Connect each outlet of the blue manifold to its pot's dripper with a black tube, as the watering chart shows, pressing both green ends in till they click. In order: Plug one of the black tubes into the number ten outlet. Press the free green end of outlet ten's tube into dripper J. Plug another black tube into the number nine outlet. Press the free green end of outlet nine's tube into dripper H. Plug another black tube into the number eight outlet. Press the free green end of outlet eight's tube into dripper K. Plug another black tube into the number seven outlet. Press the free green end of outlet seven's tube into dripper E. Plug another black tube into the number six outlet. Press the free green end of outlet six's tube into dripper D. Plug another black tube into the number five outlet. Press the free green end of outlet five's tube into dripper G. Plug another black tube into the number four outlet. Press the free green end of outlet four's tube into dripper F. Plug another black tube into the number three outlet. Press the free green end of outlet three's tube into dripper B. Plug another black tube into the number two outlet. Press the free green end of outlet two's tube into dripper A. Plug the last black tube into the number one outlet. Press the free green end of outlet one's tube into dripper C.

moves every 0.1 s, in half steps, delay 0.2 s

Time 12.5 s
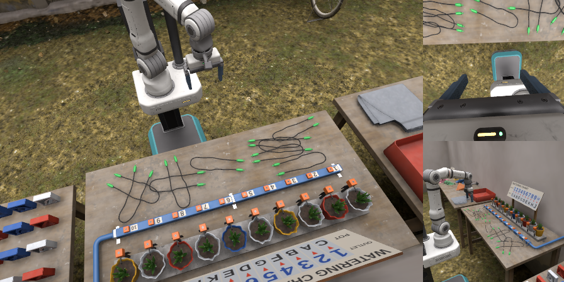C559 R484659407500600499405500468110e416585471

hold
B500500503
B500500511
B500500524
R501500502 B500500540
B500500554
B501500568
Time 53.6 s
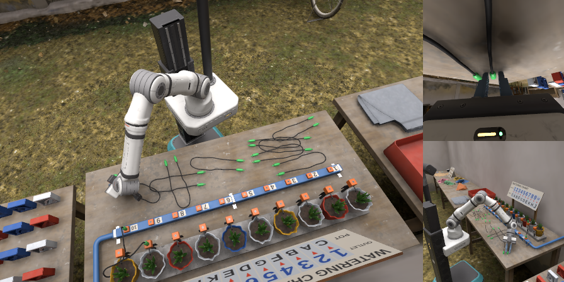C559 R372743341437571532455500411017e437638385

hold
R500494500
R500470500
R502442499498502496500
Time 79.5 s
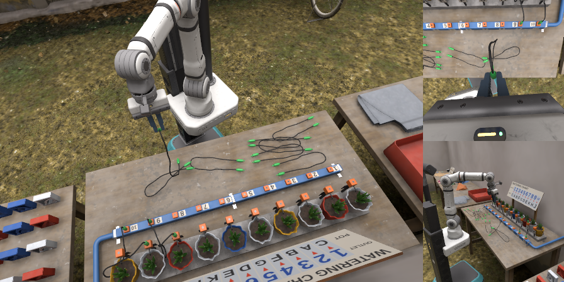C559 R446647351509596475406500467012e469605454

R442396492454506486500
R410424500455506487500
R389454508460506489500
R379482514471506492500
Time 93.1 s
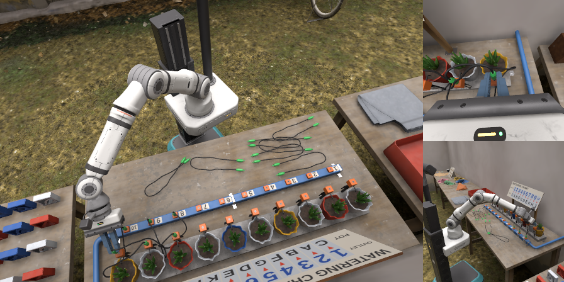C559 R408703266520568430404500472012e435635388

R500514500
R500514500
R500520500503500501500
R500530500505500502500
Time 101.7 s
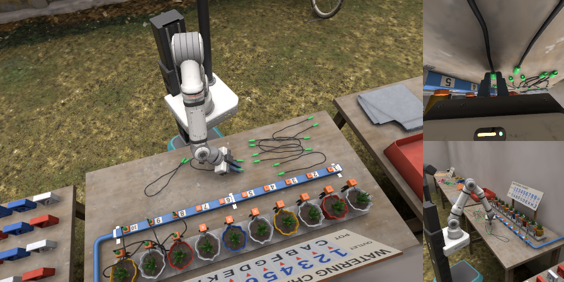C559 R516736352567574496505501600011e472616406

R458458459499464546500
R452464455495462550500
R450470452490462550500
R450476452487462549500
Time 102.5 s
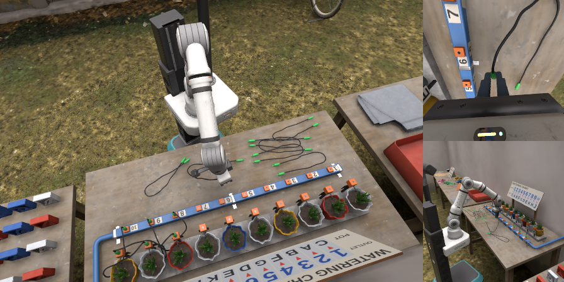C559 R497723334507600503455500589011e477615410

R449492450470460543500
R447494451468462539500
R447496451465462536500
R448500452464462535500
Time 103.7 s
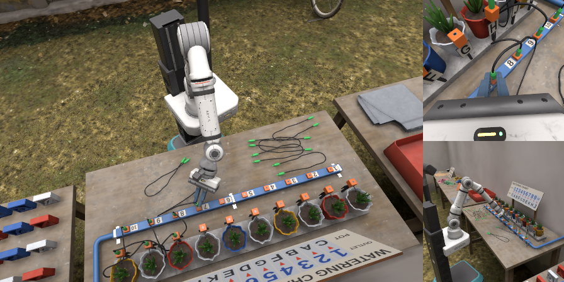C559 R473724309471571435409500541011e476614410

R500500500498500501500
hold
hold
R499508498498500501500
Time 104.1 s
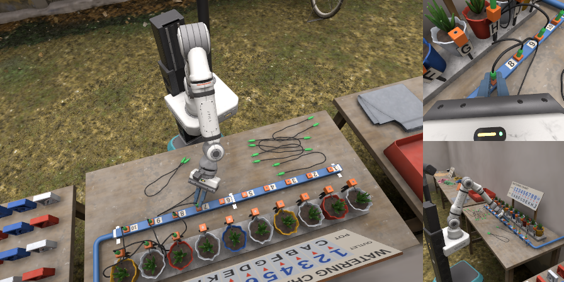C559 R473724309471569434409500541011e477614410

R503516496495500503500
R504518498
R503514501
R500514500
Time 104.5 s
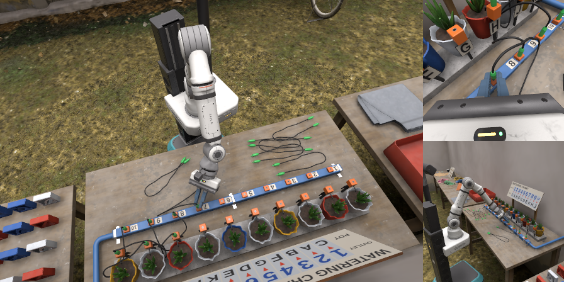C559 R473727309470568433409500541011e478616407

R500520500502500499500
R500526500504500500500
R500530500508500498500
R500528500509500495500
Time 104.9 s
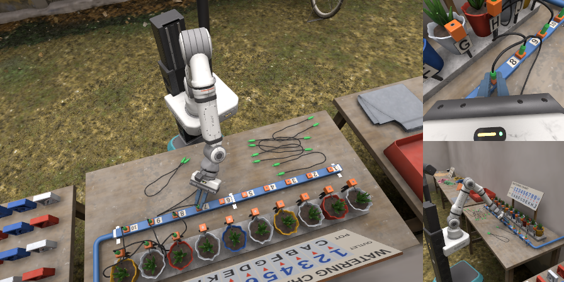C559 R473730309470567432409500541011e478617405

R498518501509500495500
R498518501506500499500
R498518501502500499500
R498510501500500500500
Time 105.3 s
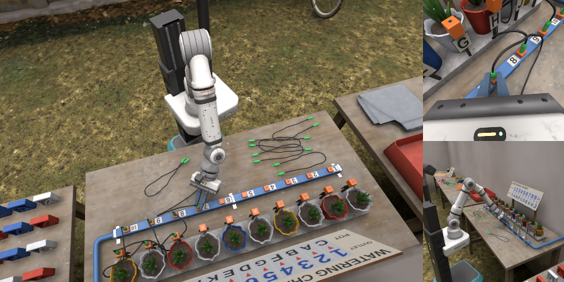C559 R473730309470568433409500541011e478617405

R498504501501500502500
R498502501
hold
hold
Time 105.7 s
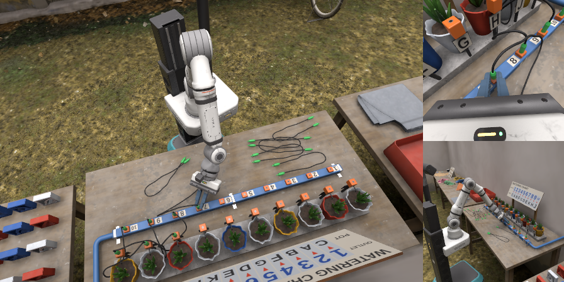C559 R473730309470567432409500541011e478617405

R498502501500500500513
hold
hold
hold
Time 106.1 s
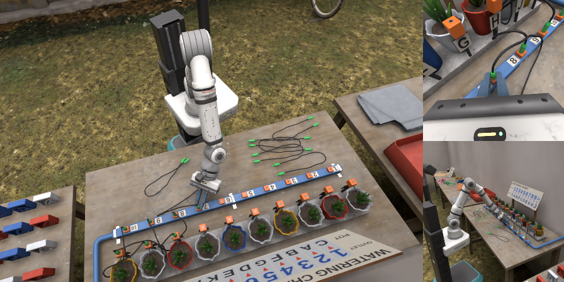C559 R473730309470567432409500541018e478617405

hold
hold
R504492507502500499500
R509480522504502498500
R511476530509504495500
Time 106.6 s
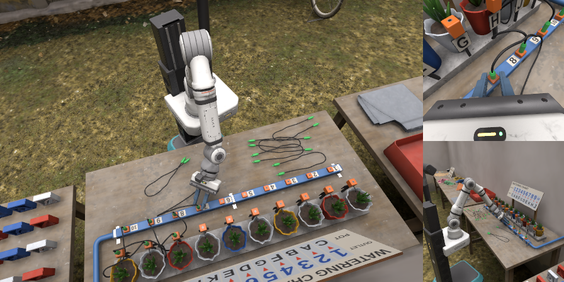C559 R473730309470567433409500541024e478617406

R508482525516506492500
R506486520521508489500
R506488520523508488500
R505490522523508488500
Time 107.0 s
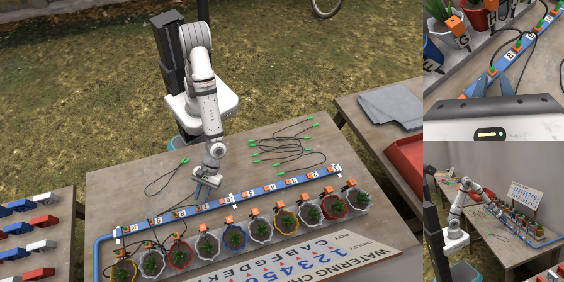C559 R475725315471576442411500545024e477613412

R505490522527510486500
R507490526529512483500
R508492532534512478500
R509494538541514474500
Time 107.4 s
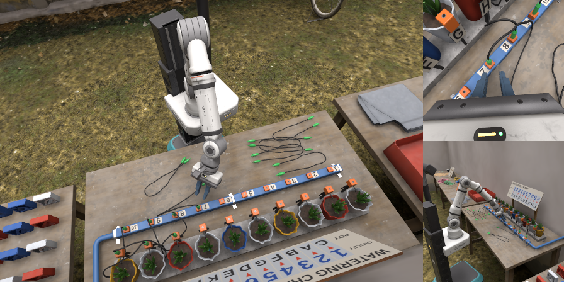C559 R476723320476588460414500552024e475612415

R509496543545516470500
R510502545547518464500
R508508545546520463500
R507516544545520461500
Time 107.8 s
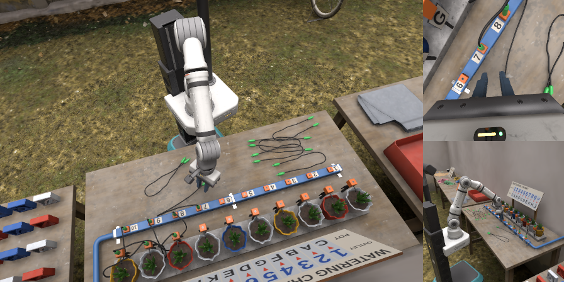C559 R478722329494599492421500561024e472613412

R504526538542518460500
R500534531541518458500
R500540522540520456500
R500540513536518461500
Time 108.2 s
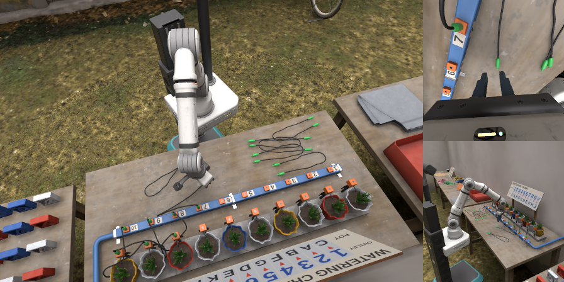C559 R479726336520596519429501571024e466619401

R499532507526514468500
R500520504517508480500
R499508503507504492500
R500502500
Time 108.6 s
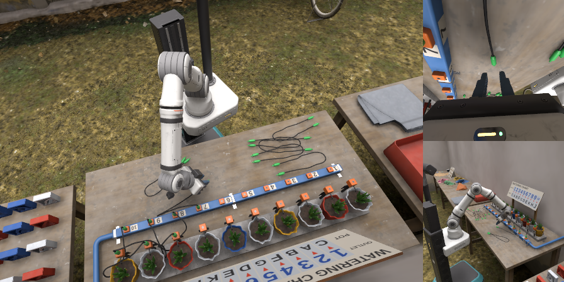C559 R479734339548580537439500579024e459628389

R500500500500500500500
hold
R498510501500496500500
R496528500500492500500
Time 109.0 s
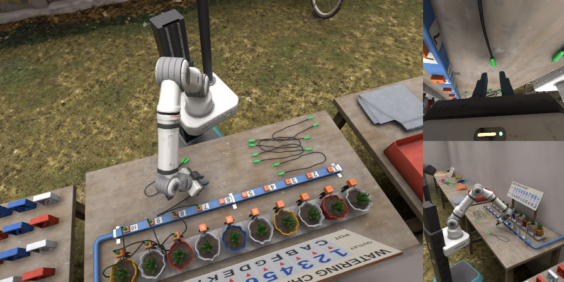C559 R479735339549579537439500579024e459628388

R496538497500492500500
R497534499
R498522501
R500510500
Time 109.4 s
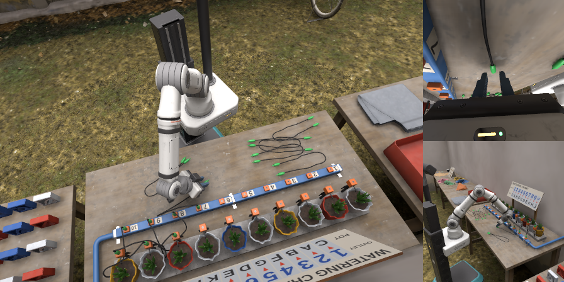C559 R478742339547579540435500576024e459632384

R500504500
R500502500
hold
R500500500
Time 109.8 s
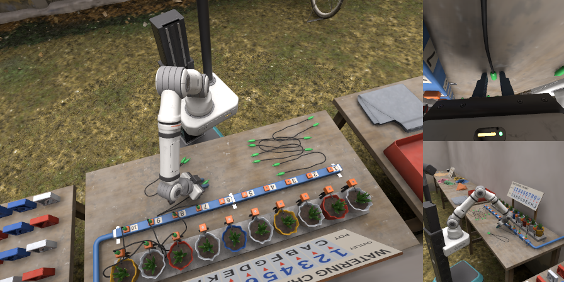C559 R478743339547579540435500576024e459633383

hold
R500500500500498500476
R500500500
R500500500500500500500
hold
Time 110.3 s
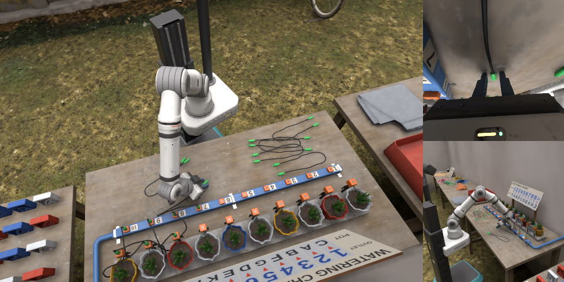C559 R478743339547579540435500576017e459633383

hold
hold
R500486500
R502462499499500503500
R509436495490494512500
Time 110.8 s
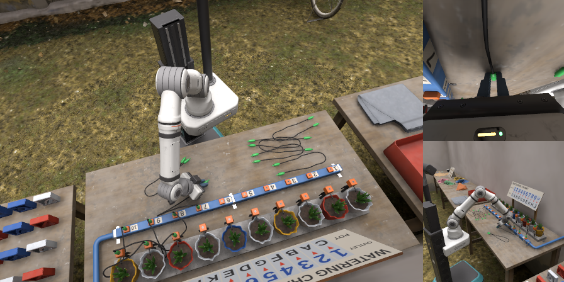C559 R478743339547579540435500576011e459632384

R517416489479486524500
R527410479467482533500
R536412470461480538500
R545420461458478540500
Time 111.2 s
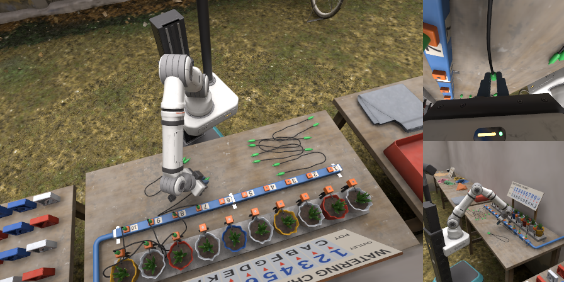C559 R481725336530590530429500570011e466621397

R555428454456476536500
R561438448453476536500
R564448444452478534500
R569456442450478530500
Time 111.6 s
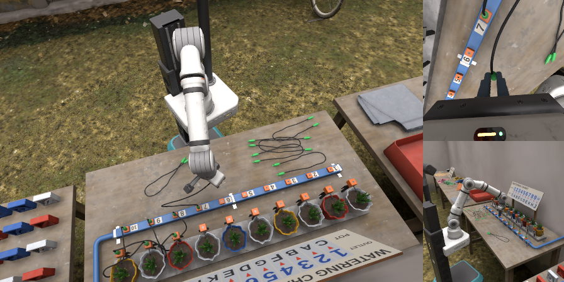C559 R491711328503600505419500558011e476614411

R572464438448478529500
R573472437447478528500
R575480436446476526500
R572490438446476521500
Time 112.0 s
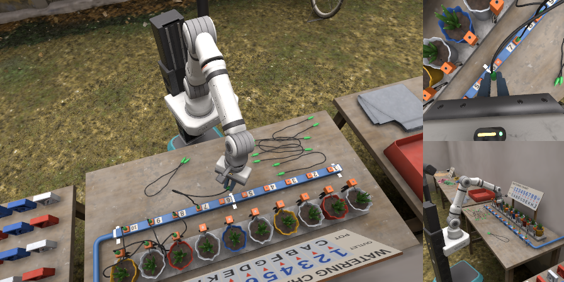C559 R507701315483592466410500544011e484613415

R567500443450480517500
R555510454459484512500
R535520468469486509500
R515518485480492506500
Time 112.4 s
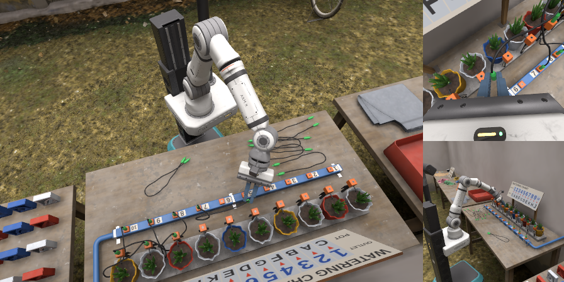C559 R523699303479570432404500529011e492616413

R503510496
hold
hold
hold
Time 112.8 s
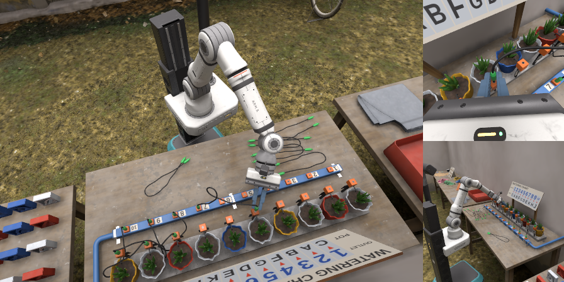C559 R527702300481561423403500524011e494617411

hold
hold
R498500501
hold
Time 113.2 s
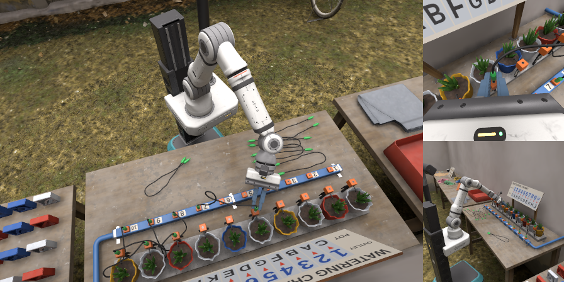C559 R527702300481561423403500525011e494617411

hold
R502510499498500501500
R502518499496500502500
R502518499
R501514502
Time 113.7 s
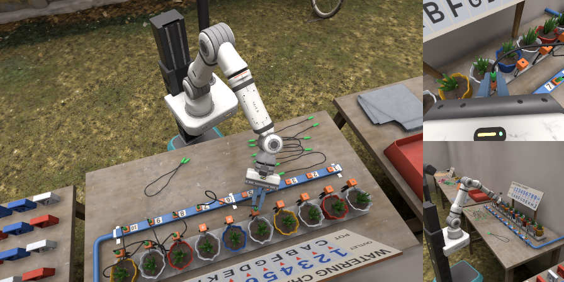C559 R527704299480560422403500525011e495618410

R501514502
R498520501502500499500
R498528501506500499500
R497532499
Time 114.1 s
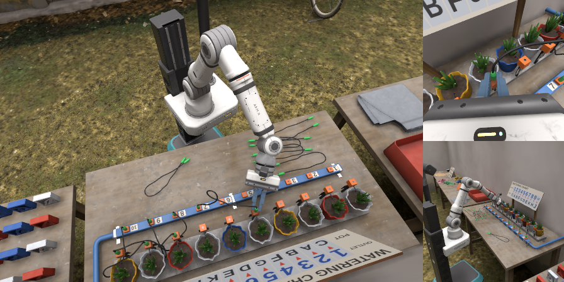C559 R527707300481559422403501524012e496619409

R499530498509500500500
R499520498511500499500
R497520499506500499500
R498518501501500502500
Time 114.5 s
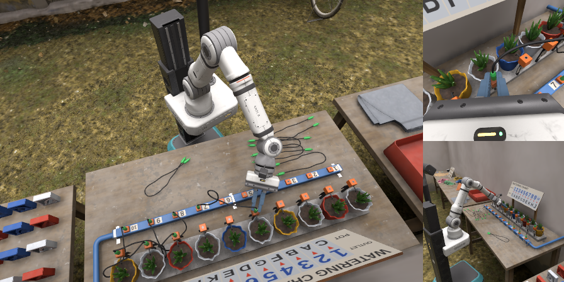C559 R527708299481561423403501524011e496619408

R498510501499500503500
R498504501501500502500
R498502501
hold
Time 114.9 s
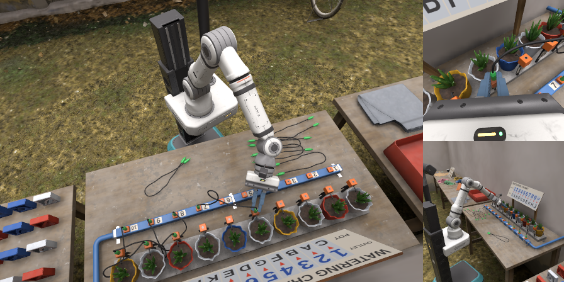C559 R527708300481559422403500524011e496619409

hold
R498502501500500500532
hold
hold
hold
